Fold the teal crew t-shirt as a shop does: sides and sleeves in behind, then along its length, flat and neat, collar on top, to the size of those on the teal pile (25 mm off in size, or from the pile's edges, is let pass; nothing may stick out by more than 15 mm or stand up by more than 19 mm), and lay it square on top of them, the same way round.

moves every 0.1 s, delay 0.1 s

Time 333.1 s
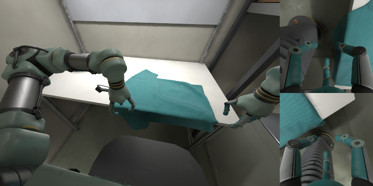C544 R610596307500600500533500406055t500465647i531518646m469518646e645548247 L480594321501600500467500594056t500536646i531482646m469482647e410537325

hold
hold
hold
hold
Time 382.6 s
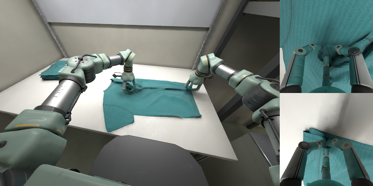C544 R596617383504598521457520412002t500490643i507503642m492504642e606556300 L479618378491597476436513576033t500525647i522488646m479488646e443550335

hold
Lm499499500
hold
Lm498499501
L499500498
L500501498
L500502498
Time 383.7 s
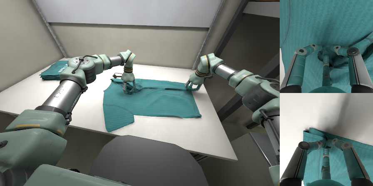C544 R596617383504598521457520412002t500490643i507503642m492504642e606556300 L479620378491597476436513576007t500514642i509495641m491495641e443551335

Lt500495499i494503498m506504498
Lt500501502i501499503m499499502
L499500498t500504503i503497504m497497503
L499501498i504497503m496497503
L499502498t500502502i503498502m496498503
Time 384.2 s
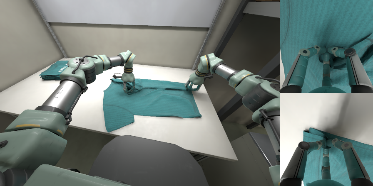C544 R596617383504598521457520412002t500490643i507503642m492504642e606556300 L479620378491597476436513576007t500513644i510494643m491495642e443551335

L500502498t500502502i503498502m497498503
L500502498m496498503
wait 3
Li501499501
Lt500505502i503498501m494497503
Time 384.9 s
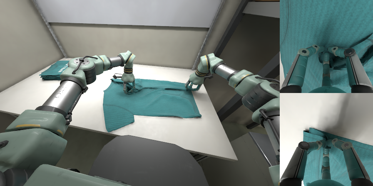C544 R596617383504598521457520412002t500490643i507503642m492503642e606556301 L479621378491597477436512576012t500514645i514492646m490494644e443551335

L499501498t500507502i504498501m492496503
Li504498501m492495503
Lt500508502m491495503
Lt500508502m490494503
Lt500506502i499500500m491495504
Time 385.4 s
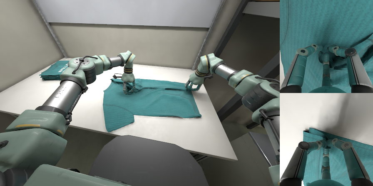C544 R596617383504598521457520412002t500490643i507503642m492503641e606556301 L479620378491597476436513576018t500517645i517490647m488493644e443551335

Lt500504502i499501499m494497503
Lt500498500i494504497m502501500
L499501499t500493498i488507494m508505497
Lt500491496i486508493m511507495
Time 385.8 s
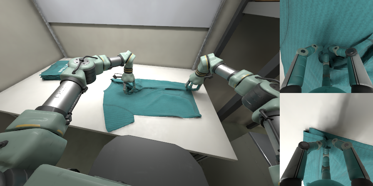C544 R596617383504598521457520412002t500490643i507503642m492503642e606556301 L479621378491597477436513576009t500514644i510494643m491494643e443551335

Lt500494497i491505495m508505496
L499500497t500493497i492505496m508505496
L499501497t500496499i494503497m506503497
Lt500497500i495502498m505502498
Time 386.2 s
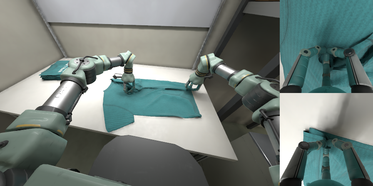C544 R596617383504598521457520412002t500490643i507503642m492503642e606556300 L479621378491597476436513576001t500510643i508497642m493497642e443551335

Lt500499500i496501499m503501499
Lt500501501i498500500m500500501
Lt500502501i500499501m499499502
Lt500503502i501498502m498498503
Li502498502m497498503
L499502498t500499500i498501499m501500500
Lt500499500i498501499m500500501
L499502498t500496498i493504496m505502497
L499501498t500491496i487507492m510506493
Lt500484491i478512484m519511485
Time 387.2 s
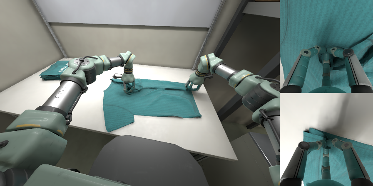C544 R596617383504598521457520412002t500490643i507503642m492503642e606556301 L479621378491597477436513576001t500509644i508495644m494497643e443552335

Lt500479486i472516476m525514478
L500501498t500478484i471518473m525514477
Lt500477484i471518473m525514477
hold
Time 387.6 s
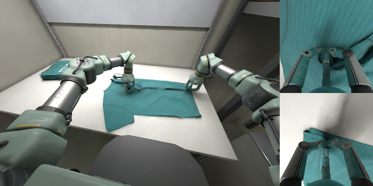C544 R596617383504598521457520412002t500490643i507503642m492503642e606556301 L479621378491597476436513576000t500508643i507495643m497498641e443552335

L499501498
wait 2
R499498499 L499499498499500498500
R500497499 L498495498500500495500
R500496500501500499500 L497489498503501495500
R500494501503500499500 L497483499507502495500
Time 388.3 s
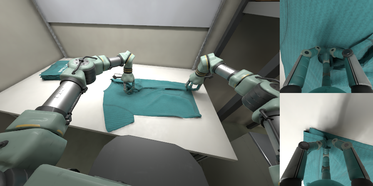C544 R596616383504598521457521412002t500490643i507503642m492503642e606556300 L479619378495597478437514576000t500508643i507495643m497498641e441551334

R500493501504500499500 L497477501511502496500
R501492502505500500500 L497473503513503496500
R502492502505500500500 L497471505515504497500
R502493503505501499500 L496472508516504497500
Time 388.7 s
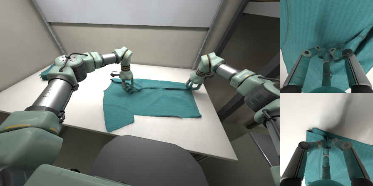C544 R597614384504597526457525413002t500490643i507503642m492503642e608556299 L478613379498600490440507579000t500508643i507495643m497498641e431547333

R502493503505502499500 L496473511516505497500
R502493504505503500500 L496475513516505496500
R502493504505503500500 L497478514516506497500
R502495503504503500500 L497481513514506498500m526514476
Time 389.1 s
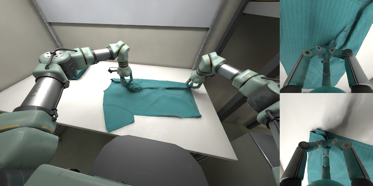C544 R598612386506595531455530416002t500490643i507503642m492503642e609556298 L477604384502600509444493583000t500507643i506499642m496498641e424543331

R501496502503502500500 L498486511511504499500
R501497501503502500500 L499490508508503499500
hold
hold
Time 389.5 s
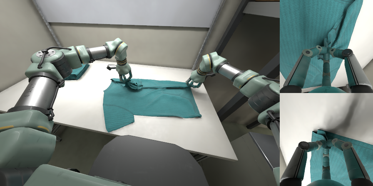C544 R598612387507594534453533418002t500490643i507503642m492503642e610556298 L477601388503598520448485584000t500507643i506499642m496498641e421542330

R500498498500500500500 L499498499
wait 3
Ri472485477
hold
hold
Ri472485476
hold
hold
R500498499 L500497500501500500500
R500498500501500500500 L500495502502501499500
R500497501502500500500 L500491505504502499500
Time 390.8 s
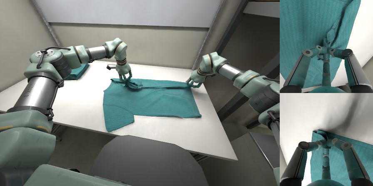C544 R598611387506594534453533418002t500490643i508503642m492503642e610556298 L477600388504598520448484584000t500507643i506499642m496498641e421541330

R501496502503501500500 L500488508505503499500
R501495503504502500500 L501484511507504500500
R502494505505502500500 L501480515509504500500
R502493507506503500500 L502476520512506500500
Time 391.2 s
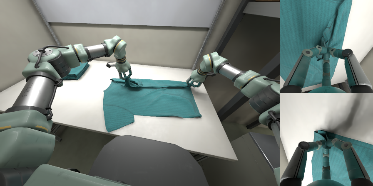C544 R599610389507592538452536420002t500490643i508503642m492503642e611556297 L477595393505596528452477585000t500507643i506499642m496498641e421540329

R502492509507503500500 L502473525514507500500
R502491510508504500500 L502472528515508500500
R502491511509504501500 L502471530517508500500
R503491511509504501500 L502472532518509501500
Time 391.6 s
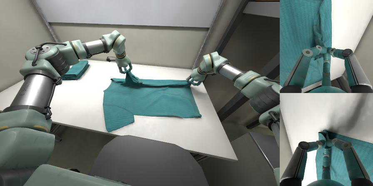C544 R600608393508589546448543426002t500490643i508503642m492503642e611557297 L478586403509589544460463584000t500507643i506499642m496498641e421538329

R503491512510504501500 L503473533519509501500
R502491512510505500500 L503474534519509502500
R502492513511505500500 L504476535520509503500
R502492514511505500500 L504477536521509503500
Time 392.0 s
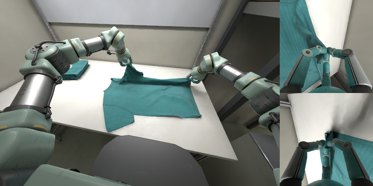C544 R601605398511583555444551434002t500490643i507503642m492503642e611558297 L479578416512578561469444577000t500507643i506499642m496498641e422538329

R502492514511505500500 L504479537522509504500
R502492514511505500500 L504481538522508504500
R502492514511505500500 L504482538522507504500
R502492514511505500500 L504484538522506504500
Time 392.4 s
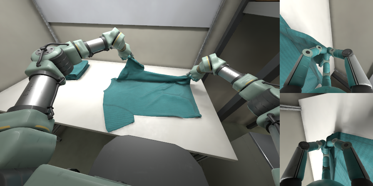C544 R602603404514576564440558444002t500490643i507503642m492503642e611561297 L480571429515562577479426563000t500507643i506499642m496498641e425540330

R501492514511504501500 L504486536521505503500
R500493513510503501500 L504489532520504503500
R500494510508502501500 L503491524516503502500t500502503i501497504m496498505
L501494513
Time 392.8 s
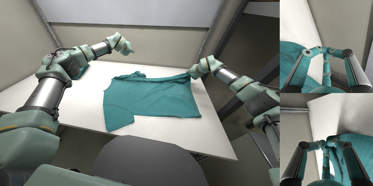C544 R602601408515569570438562452002t500490643i507503642m492503642e610563297 L481568440517546587484414549000t500508644i507499643m496498642e428545332

Lt500501503i500498503m497498505
Lt500497501i496501501m501500502
Lt500496500m503502500
Lt500495499i496501499
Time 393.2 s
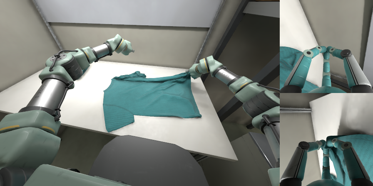C544 R602601409516568572438563454002t500490643i507503642m492503642e610563297 L482567441517543589485412546000t500508647i507496648m493496647e429546332

Lt500489494i486508491m514508492
Lt500494497i493504495m507504496
L500501498499500500500t500496498i494503497m506503497
L501503496t500498499i497501498m502501498
L503510494497500501500t500505499i504497499m495497499
L505517492495501502500t500502499i501499499m499499499
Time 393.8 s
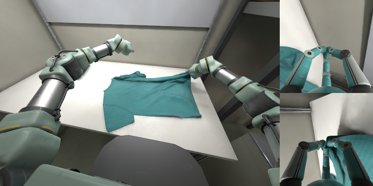C544 R602601409516568572438563454002t500490643i507503642m492503642e610563297 L482568441517544588485413547000t500508647i507496647m493496647e429547332

L507525491492501503500t500508500i507496500m493496500
L509531489490501504500t500505501i504498501m496498501
L510535488489501504500t500510500i509495500m491495500
L510536487489501504500t500507500i506497500m494497500
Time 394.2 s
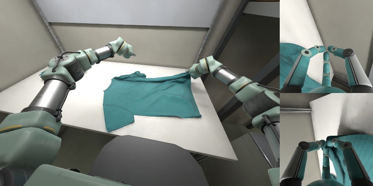C544 R602601409516568572438563454002t500490643i507503642m492503642e610563297 L485579438516554583489418556014t500516647i512493647m487493647e431548333

L511536487489501504500t500508500i508496500m493496500
L510535487489501504500t500511500i511494500m489494500
L509533488489501504500
L509530488490501504500i507496500m493496500
